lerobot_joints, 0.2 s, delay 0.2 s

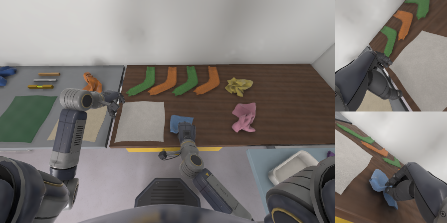R joints -23 -23 -16 108 -63 -42 67, 394 -67 841, 47 -1 -88, 88 1 47, 0, tips 16 39 124, 22 52 126, 3 46 124, -12 47 122, -27 49 110. L joints 68 27 -66 110 31 -81 -4, 469 239 921, 0 0 -100, -97 26 0, 74, tips 15 -2 124, 21 -91 125, 4 -91 126, -13 -92 121, -27 -93 108. Torso joints 622. Base. Head 0 57. Camera 102 1 1469, 54 0 -84, 0 -100 0
{"right_j1.pos": -23.2, "right_j2.pos": -22.8, "right_j3.pos": -16.1, "right_j4.pos": 107.6, "right_j5.pos": -63.4, "right_j6.pos": -42.4, "right_j7.pos": 67.1, "right_grip.pos": 0, "right_thumb_x.pos": 16.0, "right_thumb_y.pos": 39.3, "right_thumb_z.pos": 124.3, "right_index_x.pos": 21.7, "right_index_y.pos": 52.2, "right_index_z.pos": 126.2, "right_middle_x.pos": 2.5, "right_middle_y.pos": 46.3, "right_middle_z.pos": 124.4, "right_ring_x.pos": -12.5, "right_ring_y.pos": 46.9, "right_ring_z.pos": 121.8, "right_little_x.pos": -27.2, "right_little_y.pos": 48.9, "right_little_z.pos": 109.6, "left_j1.pos": 67.6, "left_j2.pos": 27.1, "left_j3.pos": -66.1, "left_j4.pos": 109.8, "left_j5.pos": 30.9, "left_j6.pos": -81.5, "left_j7.pos": -4.3, "left_grip.pos": 77, "left_thumb_x.pos": 15.0, "left_thumb_y.pos": -2.3, "left_thumb_z.pos": 124.4, "left_index_x.pos": 20.9, "left_index_y.pos": -91.2, "left_index_z.pos": 125.2, "left_middle_x.pos": 4.3, "left_middle_y.pos": -91.4, "left_middle_z.pos": 125.5, "left_ring_x.pos": -12.7, "left_ring_y.pos": -91.9, "left_ring_z.pos": 121.3, "left_little_x.pos": -27.4, "left_little_y.pos": -93.3, "left_little_z.pos": 107.7, "t1.pos": 621.9, "forward.pos": 0.0, "left.pos": 0.0, "turn_left.pos": 0.0, "pan.pos": -0.1, "tilt.pos": 57.4}

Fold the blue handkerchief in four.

{"right_j1.pos": -23.3, "right_j2.pos": -24.7, "right_j3.pos": -16.6, "right_j4.pos": 107.0, "right_j5.pos": -67.3, "right_j6.pos": -41.4, "right_j7.pos": 71.5, "right_grip.pos": 1, "right_thumb_x.pos": 20.8, "right_thumb_y.pos": 79.1, "right_thumb_z.pos": 101.2, "right_index_x.pos": 18.7, "right_index_y.pos": 26.2, "right_index_z.pos": 113.1, "right_middle_x.pos": 5.6, "right_middle_y.pos": 37.7, "right_middle_z.pos": 118.7, "right_ring_x.pos": -12.5, "right_ring_y.pos": 47.0, "right_ring_z.pos": 121.9, "right_little_x.pos": -27.0, "right_little_y.pos": 49.8, "right_little_z.pos": 109.6, "left_j1.pos": 67.6, "left_j2.pos": 27.1, "left_j3.pos": -66.1, "left_j4.pos": 109.8, "left_j5.pos": 30.9, "left_j6.pos": -81.5, "left_j7.pos": -4.3, "left_grip.pos": 77, "left_thumb_x.pos": 15.0, "left_thumb_y.pos": -2.3, "left_thumb_z.pos": 124.4, "left_index_x.pos": 20.8, "left_index_y.pos": -91.4, "left_index_z.pos": 125.2, "left_middle_x.pos": 4.3, "left_middle_y.pos": -91.6, "left_middle_z.pos": 125.1, "left_ring_x.pos": -12.7, "left_ring_y.pos": -92.1, "left_ring_z.pos": 121.3, "left_little_x.pos": -27.3, "left_little_y.pos": -93.4, "left_little_z.pos": 107.7, "t1.pos": 621.9, "forward.pos": -0.2, "left.pos": 0.2, "turn_left.pos": 0.0, "pan.pos": -0.1, "tilt.pos": 57.4}
